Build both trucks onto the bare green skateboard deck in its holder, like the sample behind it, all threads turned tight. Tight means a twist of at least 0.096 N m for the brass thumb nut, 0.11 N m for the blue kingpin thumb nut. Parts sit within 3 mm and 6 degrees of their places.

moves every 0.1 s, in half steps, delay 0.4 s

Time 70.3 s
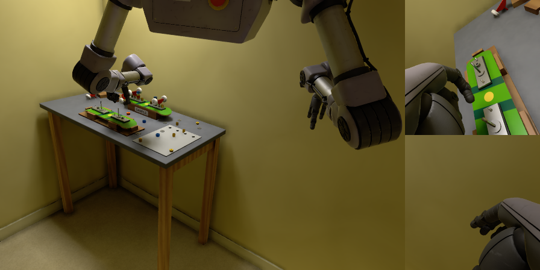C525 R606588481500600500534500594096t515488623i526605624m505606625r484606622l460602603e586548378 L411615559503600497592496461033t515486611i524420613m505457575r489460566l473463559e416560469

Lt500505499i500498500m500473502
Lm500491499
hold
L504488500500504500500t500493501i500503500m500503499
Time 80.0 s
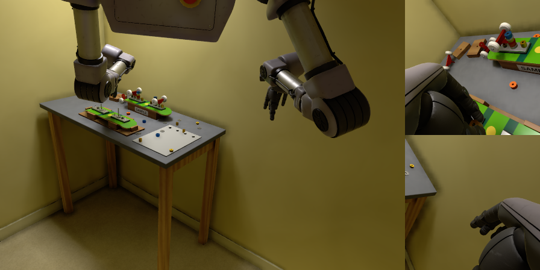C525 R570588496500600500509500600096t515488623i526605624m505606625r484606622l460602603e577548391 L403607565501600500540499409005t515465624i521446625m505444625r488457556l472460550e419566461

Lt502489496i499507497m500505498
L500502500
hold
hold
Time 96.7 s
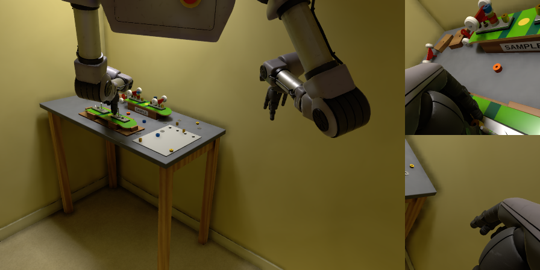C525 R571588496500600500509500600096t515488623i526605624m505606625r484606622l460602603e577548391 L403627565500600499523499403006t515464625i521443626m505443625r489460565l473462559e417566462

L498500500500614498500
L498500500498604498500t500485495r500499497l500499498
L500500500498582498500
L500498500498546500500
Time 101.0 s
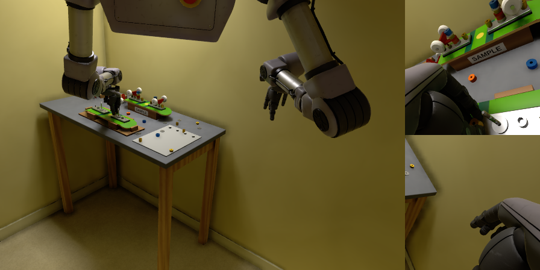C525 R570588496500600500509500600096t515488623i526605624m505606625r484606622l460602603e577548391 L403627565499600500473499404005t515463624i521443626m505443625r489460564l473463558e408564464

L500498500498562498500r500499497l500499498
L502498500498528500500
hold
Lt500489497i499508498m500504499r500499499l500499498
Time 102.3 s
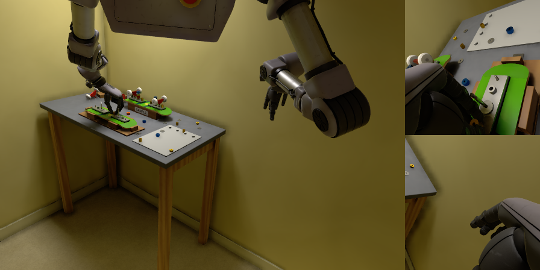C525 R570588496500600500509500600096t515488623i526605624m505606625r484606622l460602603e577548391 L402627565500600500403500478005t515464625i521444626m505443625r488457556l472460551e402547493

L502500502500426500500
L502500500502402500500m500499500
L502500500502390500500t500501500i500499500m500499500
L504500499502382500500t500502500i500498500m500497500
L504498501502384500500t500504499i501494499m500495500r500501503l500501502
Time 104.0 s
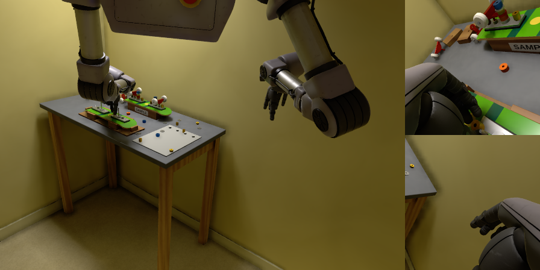C525 R570588496500600500509500600096t515488623i526605624m505606625r484606622l460602603e577548391 L403627566500600500541501409016t515469624i522438625m505438625r489460566l473463559e421566463

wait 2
Lt500497500i500503500m500503500
Lt500495500i500505500m500504500
L498500498500502498500m500504500
L498500498500510498500t500501500i500505500m500504500
L498502500498546500500t500501500i500505500m500499500
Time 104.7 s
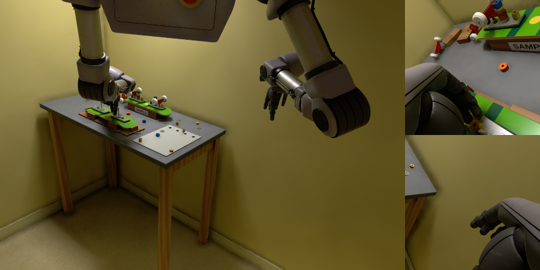C525 R570588496500600500509500600096t515488623i526605624m505606625r484606622l460602603e577548391 L403627566499600500541500409015t515468624i522438625m505438625r489460566l473463559e421566463

L498502500498584502500t501495499i500502499m500501499
L498500498500608500500t501488497i500503498m500504498r500500498l500500498
L498500498500612498500t501483495i500506497m500507497r500500497
L498498500500616498500i499508497r500500497l500500497
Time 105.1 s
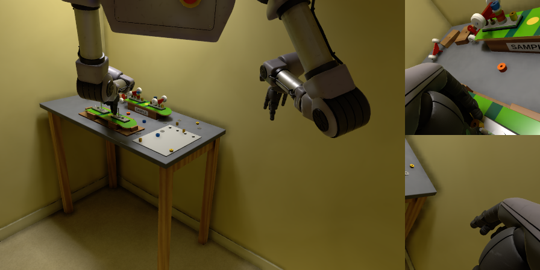C525 R571588496500600500509500600096t515488623i526605624m505606625r484606622l460602603e577548391 L403627566500600500529500404009t515467625i521444626m505442625r489460566l473463559e419566462

L498498500500618498500i499508497m500507497r500500497
L498498502500614498500r500500497l500500498
L498498502500606498500r500500497l500500498
L497498504500594498500t500486495m500507497r500499497l500500498
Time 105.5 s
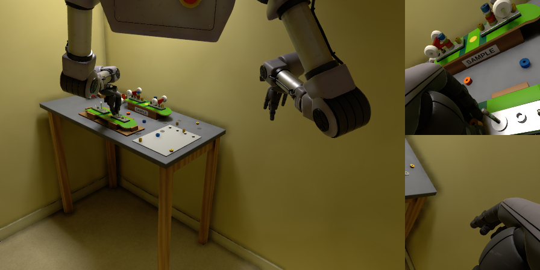C525 R570588496500600500509500600096t515488623i526605624m505606625r484606622l460602603e577548391 L403628565499600499464499407006t516464624i521443625m505442625r489460563l473462557e408564464

L498498502500564498500
L500496502498528500500r500499498l500499498
hold
Lt498489496i500506498m500506497r500499498
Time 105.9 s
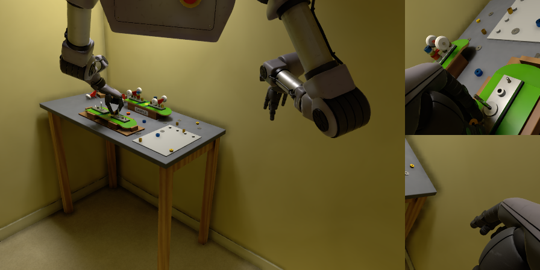C525 R570588496500600500509500600096t515488623i526605624m505606625r484606622l460602603e577548391 L402628565499600500409500458005t516463624i521444625m505443625r489460560l473462554e400554482

Lt498493498i500504499m500504499l500499499
Lt500497499i500501499m500502499r500500501l500499500
L500498502500494500500t501500500i500500499m500500499l500500501
L500500502502466500500i500499500m500499500l500501501
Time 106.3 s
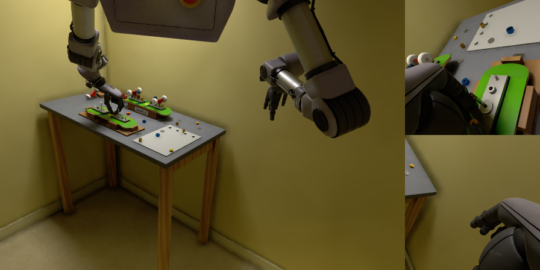C525 R570588496500600500509500600096t515488623i526605624m505606625r484606622l460602603e577548391 L402627565500600500403500477005t516463624i521444625m505443625r488458557l473462552e402547494

L500500500502432500500t500500499m500499500
L502500498500406500500t499500499m500499500
L502500498500392500500t499502500i500498500m500497500
L502500500502386500500t500502500
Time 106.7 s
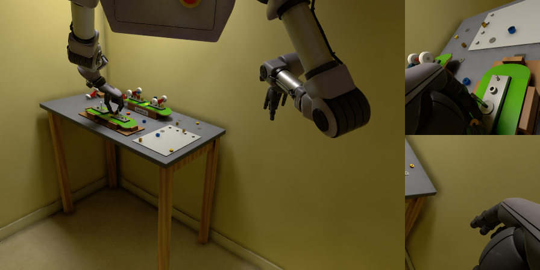C525 R570588496500600500509500600096t515488623i526605624m505606625r484606622l460602603e577548391 L402627565500600500403500474008t517465625i521442625m505442625r488458558l473461553e402547493

L502500500502382500500m500499500
L504500503502384500500
L502500502502386500500t500501500i500499500r500501503l500501503
L502502500502388502500t499501500m500499500r500501505l500501504
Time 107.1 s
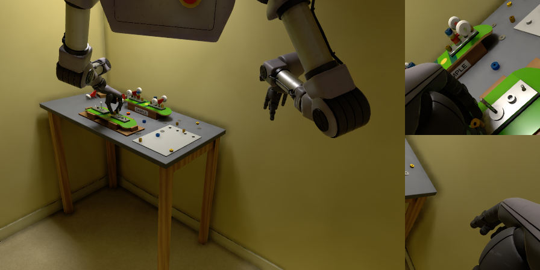C525 R570588496500600500509500600096t515488623i526605624m505606625r484606622l460602603e577548391 L402627565499600499449499414013t516467624i522440625m505439625r488458558l473462553e403561469

L502502500502420502500i500499500r500501505l500500505
Lr500501505
L498500502499492504500l500500502
Ll500500501
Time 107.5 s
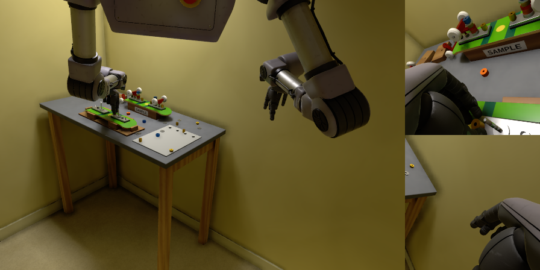C525 R570588496500600500509500600096t515488623i526605624m505606625r484606622l460602603e577548391 L403627565501600499517499401014t516468624i522439625m505439625r488459560l473462555e414565462

Ll500500501
Li500501500
Lt500497500i500504500m500504500
L500502500500502498500t500496500i500505500
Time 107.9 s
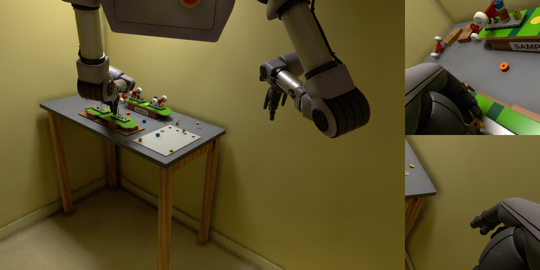C525 R570588496500600500509500600096t515488623i526605624m505606625r484606622l460602603e577548391 L403627566500600500542500409015t515468624i522438625m505438625r489460565l473462559e421566463

Li500505500m500504500
L498502498500506500500t500499500i500505500
L500502498500538500500i500501500m500501500
L499502496498578500500t500493498i500503499m500503499r500500499l500500499
L496500497500604500500t501487496i500506497m500505497r500500497l500500497
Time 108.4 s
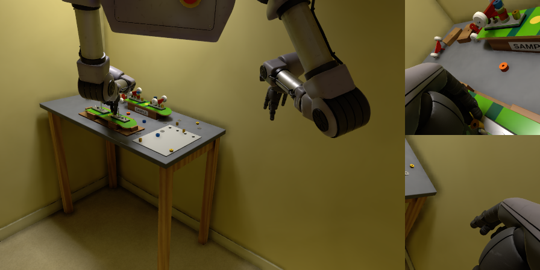C525 R570588496500600500509500600096t515488623i526605624m505606625r484606622l460602603e577548391 L403627566500600500541500409010t515466624i521442625m505441625r489460566l473462559e421566463

L498500498500612500500t501485495i499508497m500506497
L498498500500616500500m500507497r500500497l500500498
L498498502500620500500r500500497l500500498
L498498502500614498500l500500498
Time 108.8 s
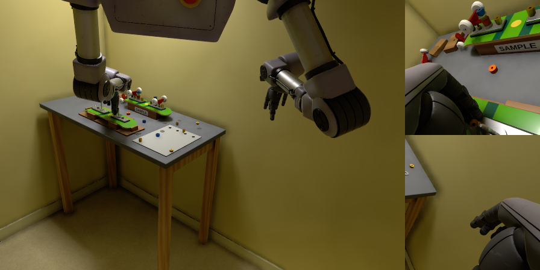C525 R571588496500600500509500600096t515488623i526605624m505606625r484606622l460602603e577548391 L403627565500600499516499401007t516465624i521443626m505442625r489460565l473462559e416566462

L495498503500608498500t500487495r500500497l500500498
L495498503500602498500
L499498504500570498500t499487495r500499497l500499498
L500496502498534498500
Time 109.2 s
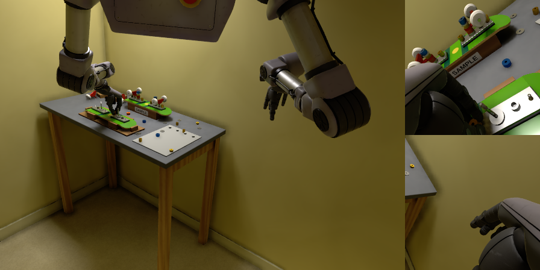C525 R570588496500600500509500600096t515488623i526605624m505606625r484606622l460602603e577548391 L403628565498600500433499426004t516463624i521445625m505443624r489460561l473462555e401558475

hold
L500498502500502500500r500499499l500499498
Lt498490497i500505498m500506498
Lt498491497r500498499l500499499
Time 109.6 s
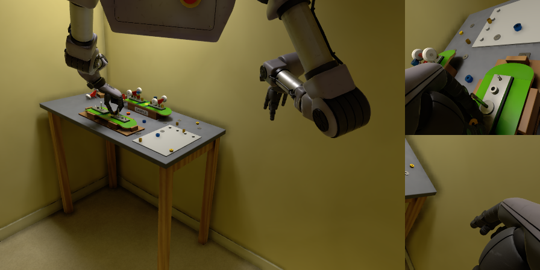C525 R570588496500600500509500600096t515488623i526605624m505606625r484606622l460602603e577548391 L402628565500600501404500473004t517463623i521445625m505443625r489460558l473462554e402549491

hold
Lt500495499i500502500m500503499r500499500
L501498504500498500500t501500500i500499500m500500499r500501501
L499500504500470500500m500499500
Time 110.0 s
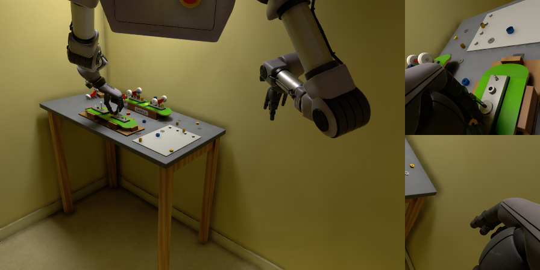C525 R570588496500600500509500600096t515488623i526605624m505606625r484606622l460602603e577548391 L402627565500600500403500477004t516463624i521445625m505442625r488458556l472461551e402547493

L500500502500434500500t500500499i500499500
L500500498500406500500t499500499m500498500
L502500498500392500500t500501500i500499500m500498500
L502500500502384500500t500502500i500499499m500498499
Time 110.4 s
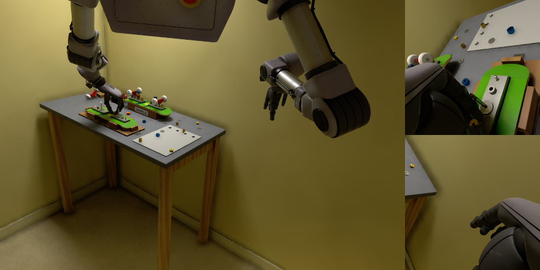C525 R570588496500600500509500600096t515488623i526605624m505606625r484606622l460602603e577548391 L402627565500600500403500475007t516465624i521444625m505442625r488458556l472460551e402547493

L502498500502382500500t500501500i500499499m500499500
L502498502502384500500i500499499
L502498502502384500500t500499500
L502500502502386502500
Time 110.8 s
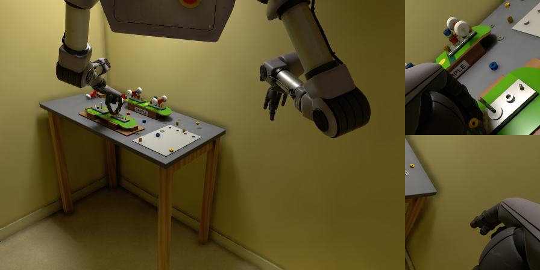C525 R570588496500600500509500600096t515488623i526605624m505606625r484606622l460602603e577548391 L403627565500600499439499421010t516466624i521442626m505439625r488458557l472460551e401558474

L502498502502418502500
L500498502502462502500i500501500
L498500500502490502500t500501500i500499501r500501502l500501502
Lt499501500i500498501r500501504l500502504
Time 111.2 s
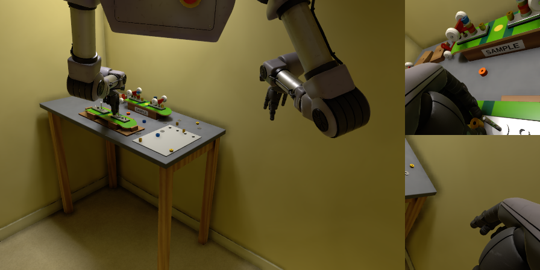C525 R571588496500600500509500600096t515488623i526605624m505606625r484606622l460602603e577548391 L403627565501600499516499401012t516466624i522440625m505439625r488458557l472460551e413565462

hold
Lt499502501i500501500r500501507l500501506
Lt499498501i500505500m500504500
Lt500496500
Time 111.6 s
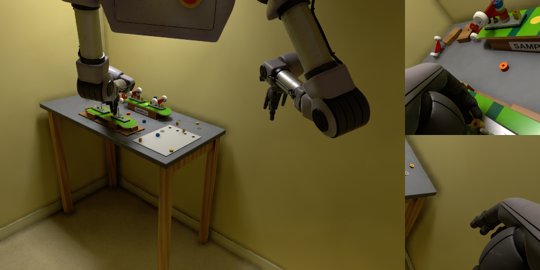C525 R570588496500600500509500600096t515488623i526605624m505606625r484606622l460602603e577548391 L403627565500600500541500409012t516466624i522439625m505439625r488459558l473461552e421566463

L500500500500502500500t500495500i499506500m500505500
L500500500500504500500t500498500i500502500m500501500
L500502498498532500500t501493498i500504498m500503498
L499502496498574500500t501487495i499507497m500505497r500500497l500500498
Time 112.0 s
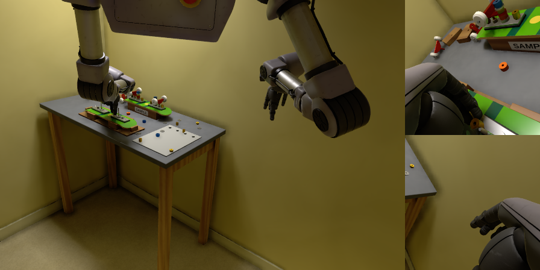C525 R570588496500600500509500600096t515488623i526605624m505606625r484606622l460602603e577548391 L403627565500600500541500409011t515467625i521441626m505441625r489460565l473462559e421566463

L496500497500602500500t502484494i499509496m500507496
L498500498502612500500t501486495m500507497r500500497l500500497
L498500500500614500500t500487495r500500497
L498498500500618500500l500500498
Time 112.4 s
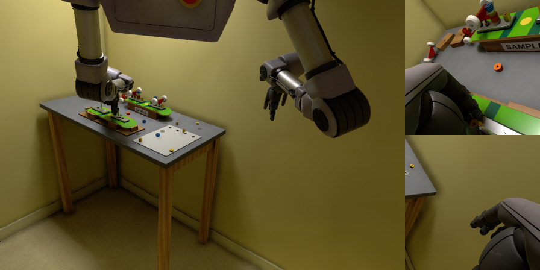C525 R571588496500600500509500600096t515488623i526605624m505606625r484606622l460602603e577548391 L403627565500600499527499404007t515464624i521443626m505442625r489460566l473462559e419566463

L498498500500614498500r500500497l500500498
L498498502498610498500
L498500502498604498500i500506498r500499497l500499498
L500498502498574498500
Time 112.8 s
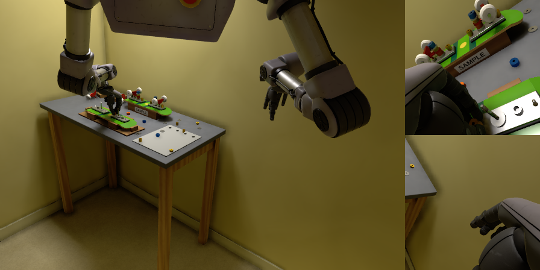C525 R570588496500600500509500600096t515488623i526605624m505606625r484606622l460602603e577548391 L403628565499600500451499413005t516463624i521444625m505443624r489460561l473462556e405563466

L500496500498536498500
Lt499486495r500499499l500499498
hold
hold
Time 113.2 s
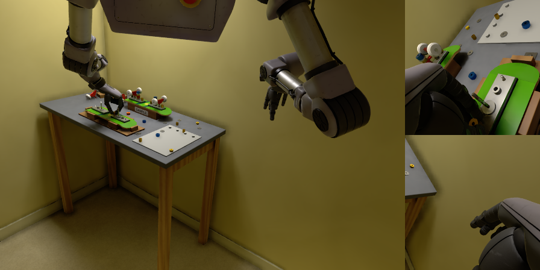C525 R570588496500600500509500600096t515488623i526605624m505606625r484606622l460602603e577548391 L402628565499600501405500469005t516463624i521444625m505443624r488459558l473462553e401552486

Lr500499499l500499499
hold
L502496502
hold
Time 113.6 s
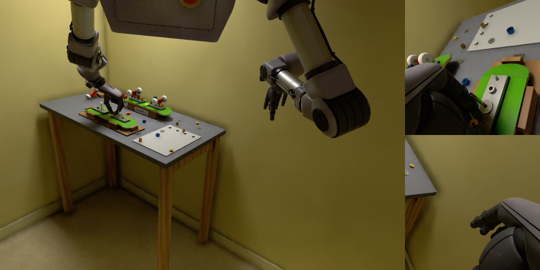C525 R570588496500600500509500600096t515488623i526605624m505606625r484606622l460602603e577548391 L402627565500600500403500477005t515463624i521444625m505442625r488458556l472461551e402547493

hold
hold
Lt500491497i500504499m500505498
L500500502502492500500t500498500i500501500m500501500
L500500502502458500500t500501500i500499500m500499500
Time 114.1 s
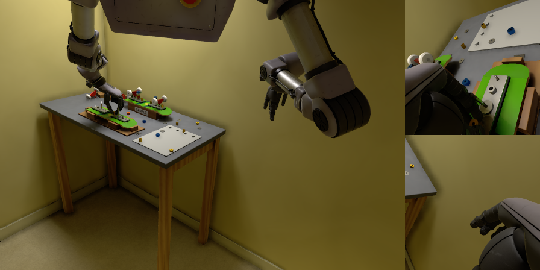C525 R570588496500600500509500600096t515488623i526605624m505606625r484606622l460602603e577548391 L402627565500600500403500477005t515463624i521444625m505442625r488457556l472460551e402547493

L502500502500422500500
L502500500500398500500t500500499i500500499m500499499
L502498502500388500500i500499500m500499500
L502500500502382500500t500501500i500498500m500498500
L502500502502384500500i500498500
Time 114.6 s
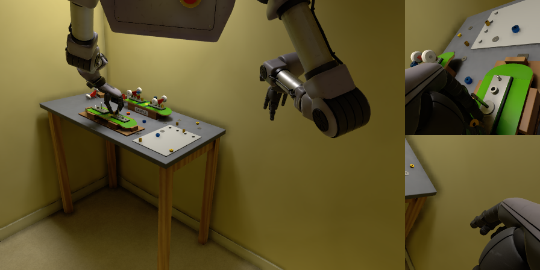C525 R570588496500600500509500600096t515488623i526605624m505606625r484606622l460602603e577548391 L402627565500600500406500466008t515465624i521443626m505442625r488457556l472460551e401550488

L502500502502384500500t500501500
L502500502502386502500i500498500m500499500r500501502l500501501
L502500500502398502500r500502504l500502503
L502500500502436502500r500501505l500501504
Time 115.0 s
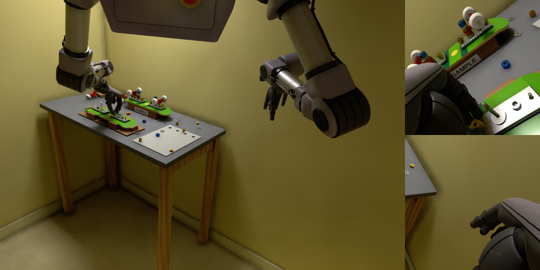C525 R570588496500600500509500600096t515488623i526605624m505606625r484606622l460602603e577548391 L403627565500600499465499407012t515467624i522441625m505440625r488457556l472460551e407563465

Lt500501500r500501506l500501505
Lr500501505l500501505
L500502500r500501504l500501504
hold
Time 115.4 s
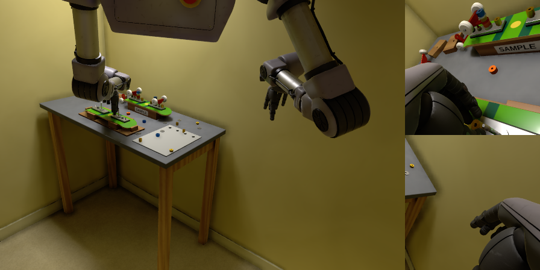C525 R571588496500600500509500600096t515488623i526605624m505606625r484606622l460602603e577548391 L403626566501600500537500407014t515467624i522439625m505439625r488459559l473461553e420566463

Li500499500
L500502500r500500501l500500501
L500504498
hold
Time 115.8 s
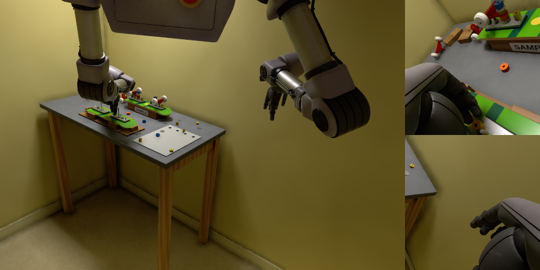C525 R570588496500600500509500600096t515488623i526605624m505606625r484606622l460602603e577548391 L403627566500600500542500409015t515468624i522438625m505439625r489460564l473462558e421566463

hold
hold
Li500502500m500501500
Lt500497500i500504500m500504500
